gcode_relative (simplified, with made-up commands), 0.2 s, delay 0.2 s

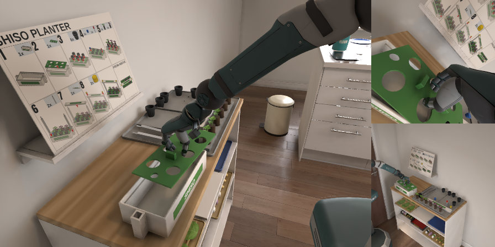R 286 552 988, 9 -4 -100, 27 96 -1, 22, tips 15 26 124, 21 64 125, 4 64 125. Base. Camera -294 375 1438, 84 21 -51, 22 -97 -4

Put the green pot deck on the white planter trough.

G91 G1 X-14.1 Y5.8 Z-9.0 A0.0 B0.0 C1.6 S7.5
